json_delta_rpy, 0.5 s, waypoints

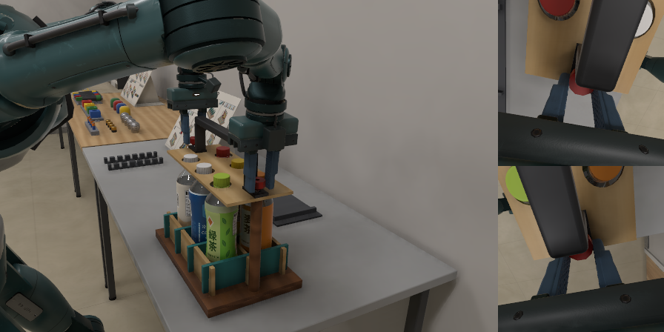R 443 -209 989, 0 7 -100, 100 2 0, 29. L 438 112 988, 0 -6 -100, -100 -2 0, 27. Base. Camera 107 -806 1262, 44 83 -33, 89 -46 2

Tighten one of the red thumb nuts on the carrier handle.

{"right": {"position": {"x": -3.8, "y": 2.1, "z": -0.1}, "rotation": {"roll": 0.0, "pitch": 0.1, "yaw": -32.1}, "grip": 0.40}, "left": {"position": {"x": 4.5, "y": -1.3, "z": -0.1}, "rotation": {"roll": -0.1, "pitch": 0.0, "yaw": -31.8}, "grip": 0.39}, "base": {"forward": -0.1, "left": 0.0, "turn_left": 0.0}}
